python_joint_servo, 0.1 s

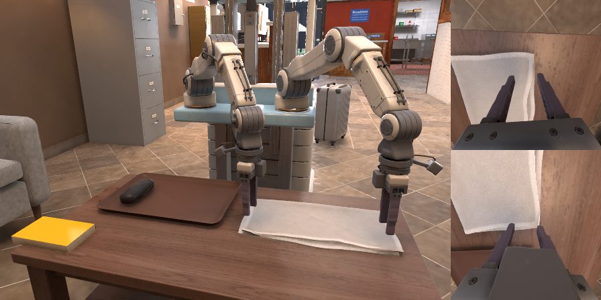R joints -33 62 69 1 49 -49, 739 120 73, -1 1 -100, 99 -15 -1, 44. L joints 30 60 72 -1 47 -113, 749 461 75, 1 1 -100, 99 13 1, 44. Torso joints 385. Camera 1528 287 500, -91 -27 -31, -28 96 -2
right.servo_j([-0.579, 1.081, 1.197, 0.022, 0.863, -0.860])
right.gripper.move(0.044)
left.servo_j([0.528, 1.048, 1.261, -0.010, 0.823, -1.964])
left.gripper.move(0.044)
torso.move(0.385)

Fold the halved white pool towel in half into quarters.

right.servo_j([-0.589, 1.023, 1.306, 0.044, 0.815, -0.696])
left.servo_j([0.448, 0.973, 1.419, -0.021, 0.722, -1.695])
